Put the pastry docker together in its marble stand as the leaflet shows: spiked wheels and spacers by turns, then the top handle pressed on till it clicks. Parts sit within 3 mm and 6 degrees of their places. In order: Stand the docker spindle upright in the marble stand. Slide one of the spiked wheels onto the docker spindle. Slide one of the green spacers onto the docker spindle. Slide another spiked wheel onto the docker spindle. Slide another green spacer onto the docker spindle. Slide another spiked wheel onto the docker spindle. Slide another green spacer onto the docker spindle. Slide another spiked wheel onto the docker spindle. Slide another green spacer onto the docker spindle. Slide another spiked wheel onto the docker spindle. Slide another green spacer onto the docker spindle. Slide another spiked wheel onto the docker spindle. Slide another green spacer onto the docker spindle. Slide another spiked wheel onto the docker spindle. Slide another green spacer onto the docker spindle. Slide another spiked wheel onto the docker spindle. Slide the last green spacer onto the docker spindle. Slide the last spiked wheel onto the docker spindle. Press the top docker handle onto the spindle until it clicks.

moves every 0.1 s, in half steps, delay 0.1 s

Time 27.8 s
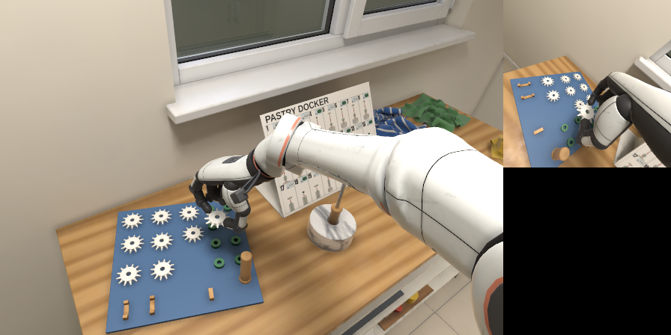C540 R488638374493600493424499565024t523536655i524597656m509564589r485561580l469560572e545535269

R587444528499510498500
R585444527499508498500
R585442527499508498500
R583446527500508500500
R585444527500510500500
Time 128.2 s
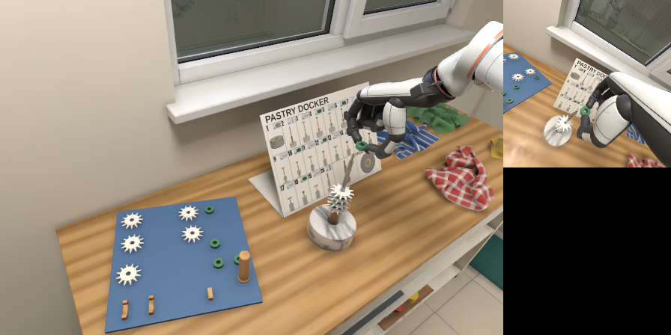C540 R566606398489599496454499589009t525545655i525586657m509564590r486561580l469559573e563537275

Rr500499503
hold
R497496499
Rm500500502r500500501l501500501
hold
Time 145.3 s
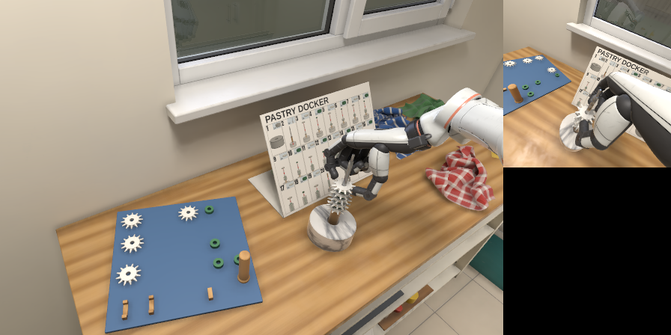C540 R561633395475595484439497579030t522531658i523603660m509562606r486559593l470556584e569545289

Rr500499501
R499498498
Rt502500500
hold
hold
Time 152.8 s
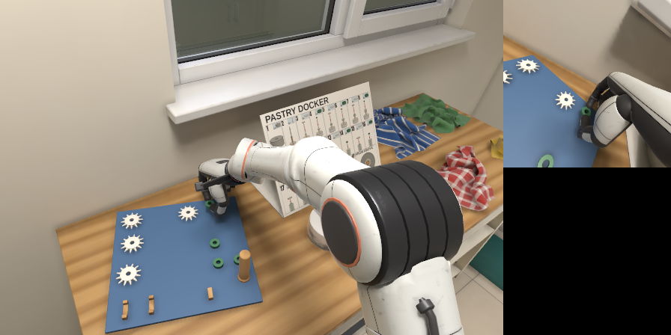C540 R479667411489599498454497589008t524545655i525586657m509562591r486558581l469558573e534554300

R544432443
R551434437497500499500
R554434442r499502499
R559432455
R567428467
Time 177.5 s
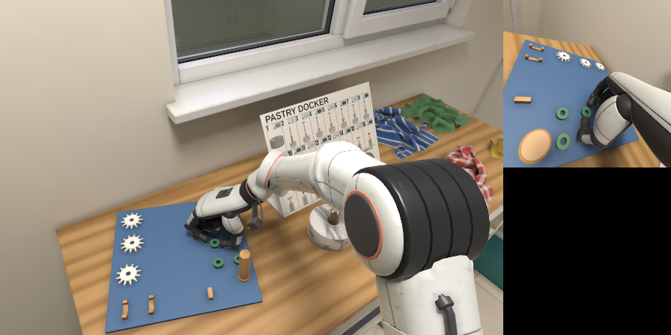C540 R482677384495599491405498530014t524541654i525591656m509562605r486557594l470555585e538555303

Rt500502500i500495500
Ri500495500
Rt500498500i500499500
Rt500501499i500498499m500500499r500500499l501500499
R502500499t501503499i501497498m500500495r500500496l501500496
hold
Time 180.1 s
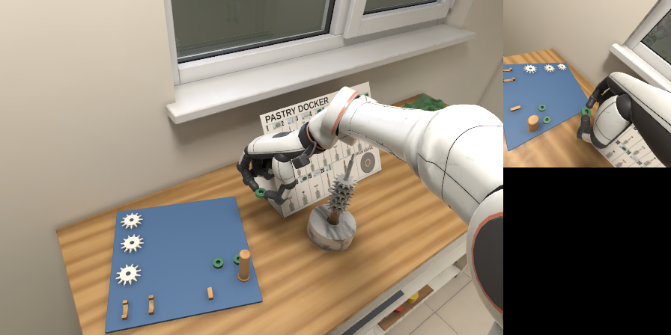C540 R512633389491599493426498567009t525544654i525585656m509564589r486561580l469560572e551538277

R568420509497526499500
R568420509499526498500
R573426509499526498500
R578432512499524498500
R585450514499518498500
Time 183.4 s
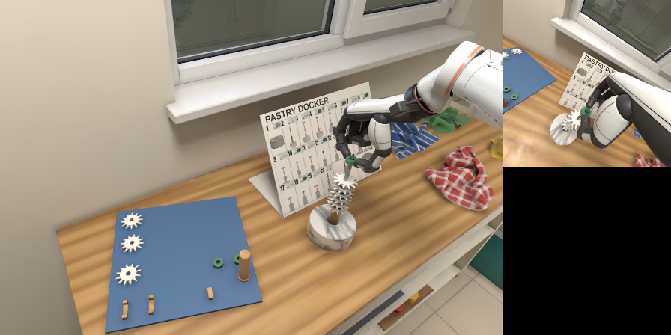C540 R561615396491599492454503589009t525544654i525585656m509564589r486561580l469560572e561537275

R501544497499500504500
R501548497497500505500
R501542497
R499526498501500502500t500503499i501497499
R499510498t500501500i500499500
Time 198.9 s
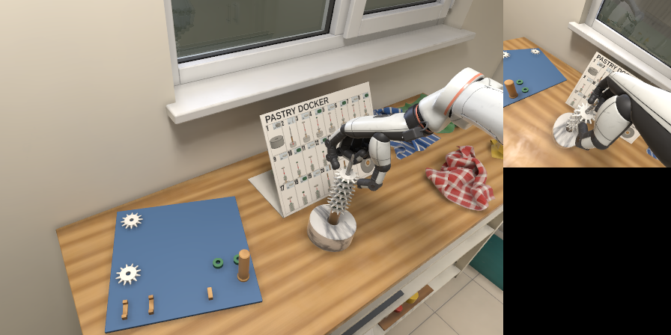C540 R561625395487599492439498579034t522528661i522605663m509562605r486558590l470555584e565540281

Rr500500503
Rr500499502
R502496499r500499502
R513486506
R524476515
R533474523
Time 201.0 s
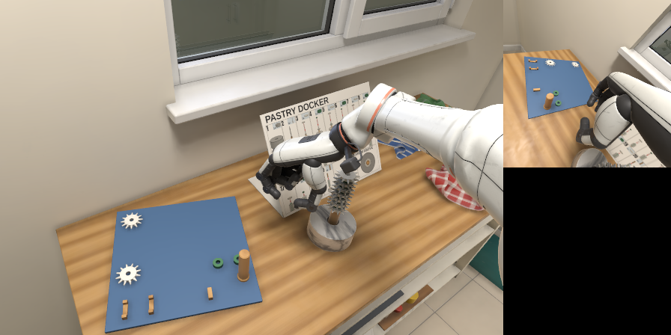C540 R523635380494599490413500550016t524539654i524592656m509562602r486557591l470556582e554538277

R448590471502488499500t500498501
R447588473502490499500
R447584473503492501500
R447574473503494501500
R460554480
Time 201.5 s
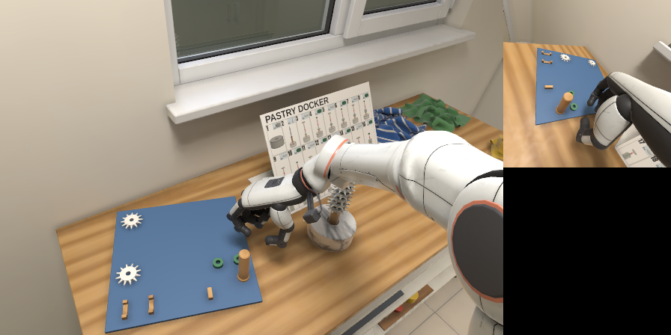C540 R507662372496599490408500540019t524538655i524595656m509562605r486557594l470555585e549542285

R472534486500498500500
R487514492
hold
hold
hold
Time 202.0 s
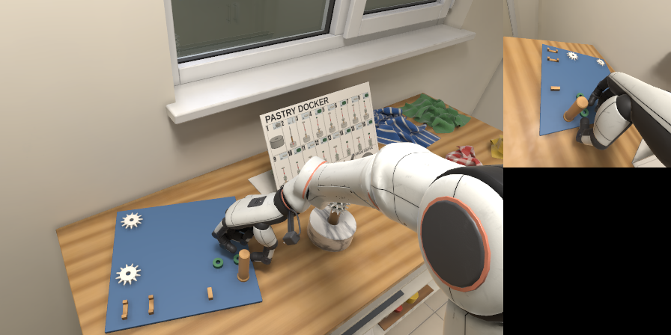C540 R501669370496599490408501538019t524538655i524595656m509562605r486557594l470555585e547543287

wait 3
R502498499
hold
R502498499
hold
hold
R493510504501502502500
R487524511503502503500
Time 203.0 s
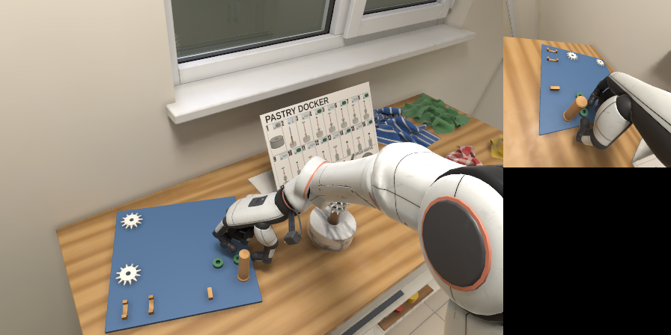C540 R501669370496599490408500539019t524538655i524595656m509562605r486557594l470555585e547543287

R487530511503500503500
R490526508
R494522502501500502500
R499518498
hold
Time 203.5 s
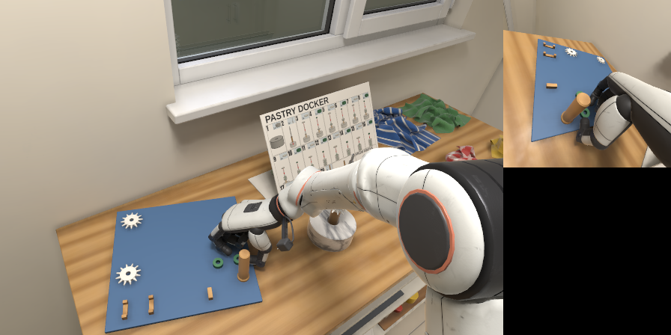C540 R498677372494599491408498539019t524538655i524595656m509562605r486557594l470555585e546547293

R501500497
hold
Rt500504500i500498500
Rt500507500i500495500
hold
Rt500503500i500495500
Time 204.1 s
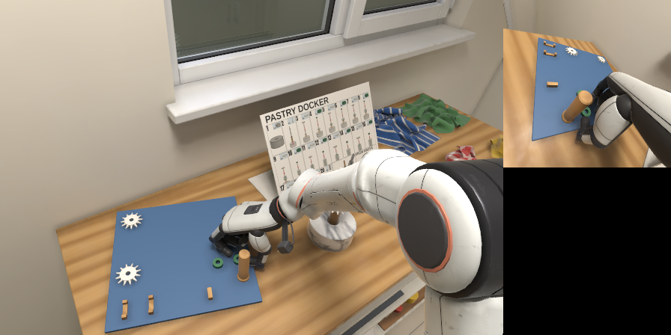C540 R498677372494599491408498539014t524542654i524593656m509562605r486557594l470555585e546547293

Ri500495500
hold
Rt500497500i500499500
Rt500500499i500499499m500500499r500500498l500500499
Rt501503498i501497498m500500495r500500496l501500496
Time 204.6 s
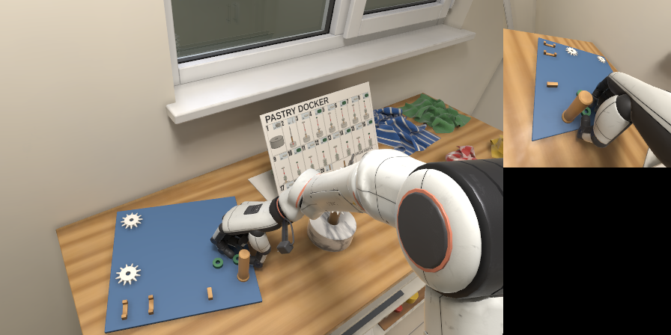C540 R498677372494599491408498539009t524544654i525588657m509562605r486557594l470555585e546547293

Rt501505499i501495498r500500496
Rm500500495r500500496l501501496
Rt500502500m500500496r500500496l501501496
Rt500501500i500498500m500500496r500500496
Ri500499500m500500496r500501496l500501497
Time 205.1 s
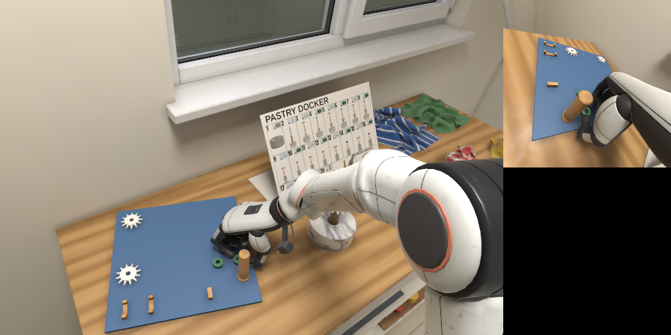C540 R498677372494599491408498539008t524545654i525587656m509562599r486557589l470556580e546547293

R500500500
R500496500m500501500r499502499
R502482499
R506464500
R514438504500504500500
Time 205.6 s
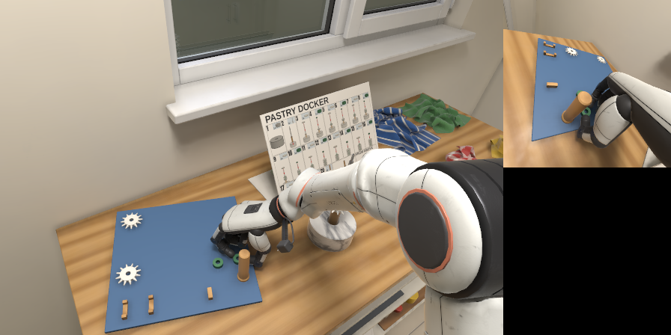C540 R498676373494599491408498539009t524544654i525587656m509563596r486559585l470557577e546546292

R523420507500508500500
R540410512500516500500
R552410516498524501500t500503499i500497499l500500501
R558410521498528501500m500500499l501500500
R558412521497528499500t500504499i500496499m500500498r500501498l500500499
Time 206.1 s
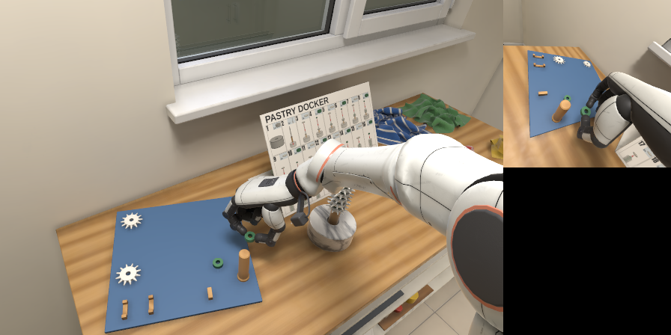C540 R507655376492599493413497550009t524544654i525587656m509563596r486559585l469557577e550539280

R559410520499528498500i501496499m500500497r500501497l501501498
R557412519499528498500t501504498m500500496r500501496l500501497
R558410521499528498500i501496498m500501496r500501497
R558410521499528498500t501505498i501495498r500501497l500501498
R558410521499528498500m500501498
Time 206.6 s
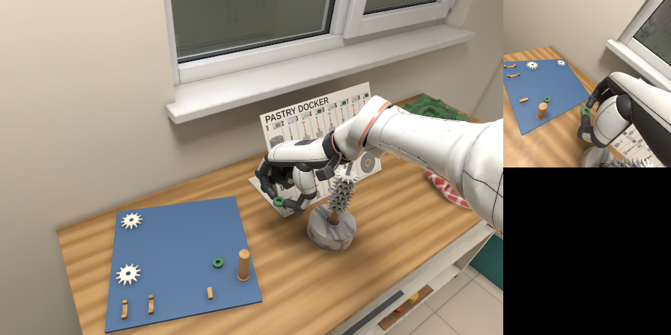C540 R522631382491599494430498571008t525545654i525586657m509563591r486560582l469558574e553534268

R559410520499528498500
R562416522500526500500
R571426525500522500500
R582452530499516498500
R592474535499510498500
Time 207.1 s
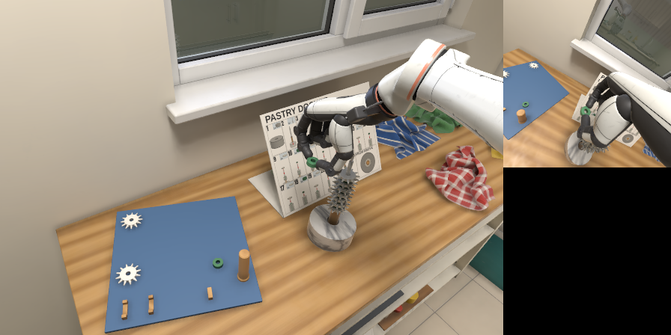C540 R539608388489599496450498587008t525545654i526586656m509564589r486561580l469559573e555533263

R594494534
R588504530
R569506523
R543504515
R519502506
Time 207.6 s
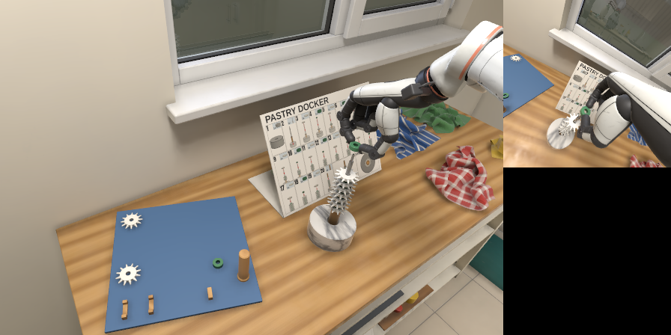C540 R563605397489599496454498589008t525545654i526586656m509564589r486561580l469559573e561537273

Rt500504499i500496499l500500499
Ri500497499m500500501l501500500
Rt500502499i500498499m500499503r500500502l501499502
R501498497m500499504r500499503l501499503
Rm500499505r500499504l501498504
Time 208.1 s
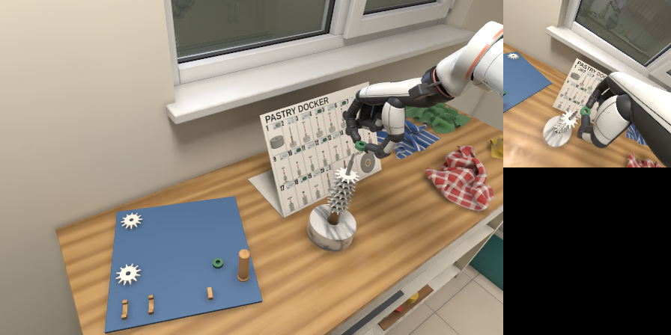C540 R565606399490599496454498589009t524545654i525586657m509564591r486560580l469559573e562537275

R494498494497500499500
R479502488493500498500
R477508487494500500500m500500501r500499501
R487516492496500499500
R496522495
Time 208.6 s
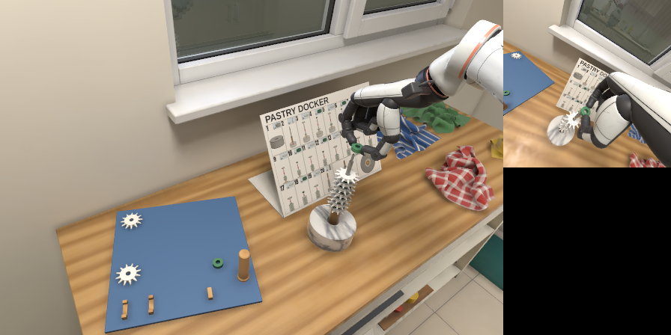C540 R562607397490599493454502589008t524545654i525586657m509563595r486559585l470557577e561537275

R499524498
R499522498
R499522498
R499516498
R499506498
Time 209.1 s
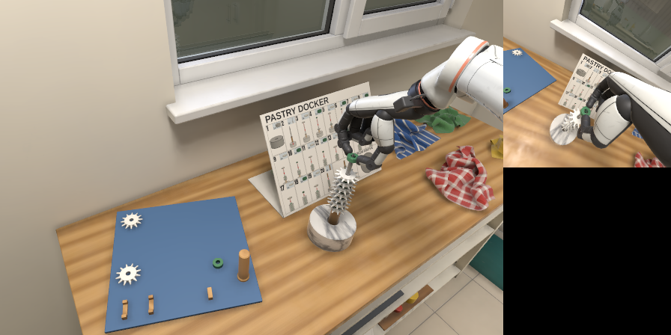C540 R562614396491599492454503589008t524545654i525586657m509563596r486559585l470557577e561537275

hold
hold
R501510496501500502500
R501522496499500504500
R501528497499500504500
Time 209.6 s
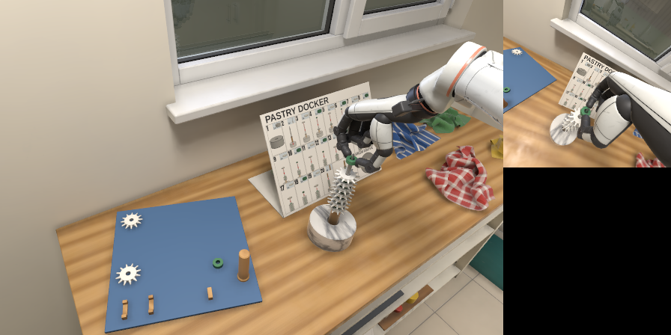C540 R562616396490599492454502589008t524545654i525586657m509563596r486559585l470557577e562538276

R502528499499500504500
R501524497499500503500
R499518498m500500501l500500501
Rt500501500i500499500l500500501
R499500498t500499500i500501500m500500499l500500499
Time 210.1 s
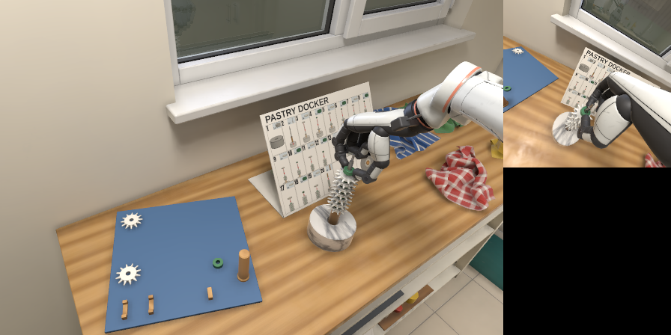C540 R562623396487599491454502589008t524545654i525586657m509563596r486559585l469557577e563538278

Rt500498500m500500499l500500499
Rt500498500i500502500
Rt500497500i500503500
Rt500495500i499507500m500500502r500500501l501500501
Rm500499506r500500503l501500502
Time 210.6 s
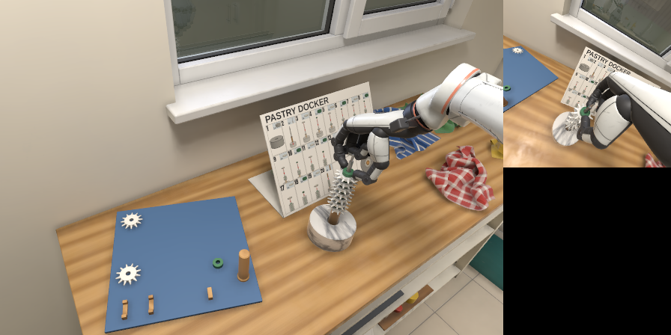C540 R562623396487599491454502589012t524542654i525589657m509563595r486558585l469557577e563538278

Rm500499507r500498504
Rm500500507r500498505l500500502
Rr500498504l500500502
Rm500500503r500500503l500500502
Rr500501502l500500502
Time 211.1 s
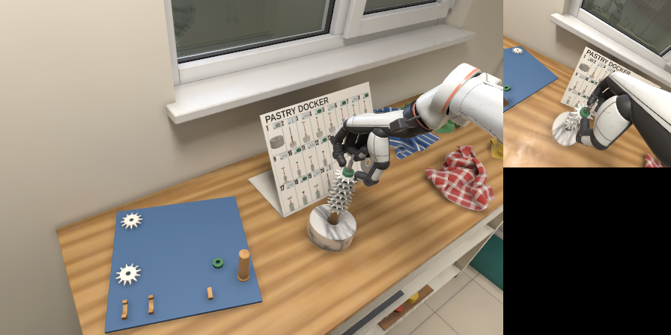C540 R562623396487599491454502589019t524538654i524595657m509562604r486556591l469557580e563538278

Rr499501502l500500502
Rl500500502
Rl501500502
hold
Rl501499501
Rl500499501
hold
R499498496
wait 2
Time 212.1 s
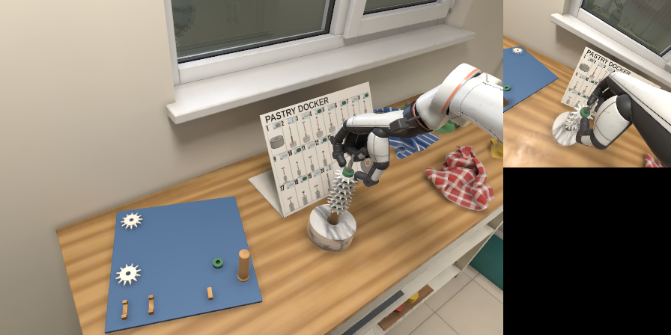C540 R562623396487599491454502589019t524538654i524595657m509561605r486557594l469556584e563538278

hold
R514488504t499495500i499505499
R527476510t498492505i498509504
R539474516
R540480520500498500500
R518486511500490500500
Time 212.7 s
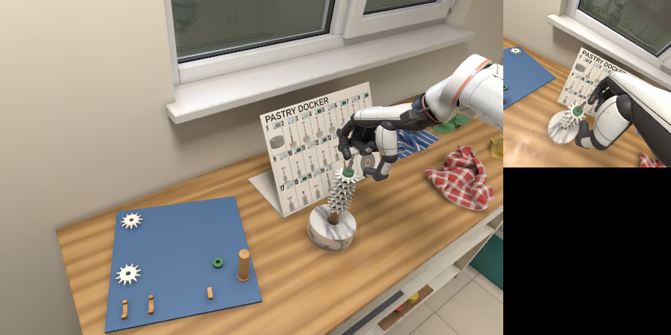C540 R567619399487599491454502589030t523531658i522603660m509562605r486557594l469556584e564540280

R487490498500482500500
R455492485502474499500
R434496478502468499500
R424496475500464500500
R422496473500464500500
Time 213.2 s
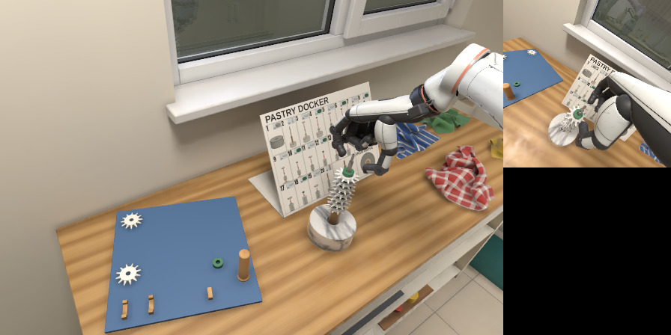C540 R561617398489599490438501578031t522530659i522604661m509562605r486557594l469556584e564541283

R417498471501464502500
R410502469501464502500
R403510467498468501500
R402518465498474501500
R404524465501478502500
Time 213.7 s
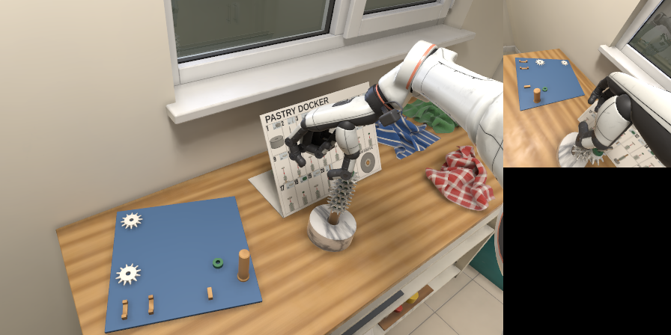C540 R538618390494599487415502553031t522530659i522604661m509562605r486557594l469556584e558541283

R404530466501484502500
R404536466501488502500
R406538466503492501500
R407540468
R409542467501498502500
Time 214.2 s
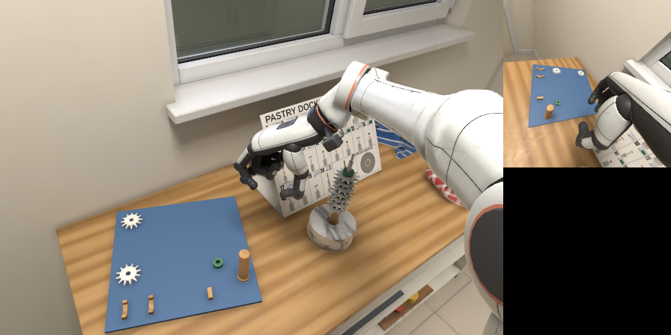C540 R511628381496599487408502539031t522530659i522604661m509562605r486557594l469556584e551539280

R411544468501498502500
R411544468503498501500
R409544467
R409544467503498503500
R409546467
